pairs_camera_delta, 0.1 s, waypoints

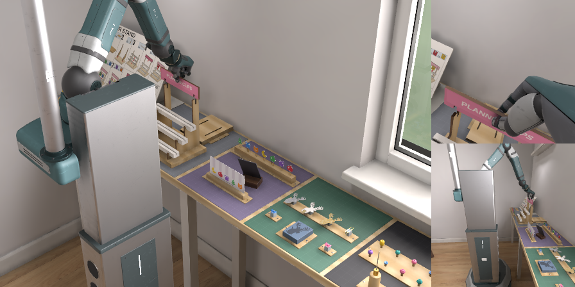R -132 -241 2508, -16 65 74, 80 -35 49, 0, tips 15 37 124, 16 53 126, 7 45 63. Base. Camera 2245, -1 -84 -54

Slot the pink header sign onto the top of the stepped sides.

position x=+2 y=+3 z=-1 rotation rx=+0.1 ry=+0.0 rz=+0.0 thumb thumb_x=+1 thumb_y=+7 thumb_z=-2 index index_x=+1 index_y=-8 index_z=-3 middle middle_x=+0 middle_y=+0 middle_z=+0 | base forward=+0 left=+0 turn_left=+0.1
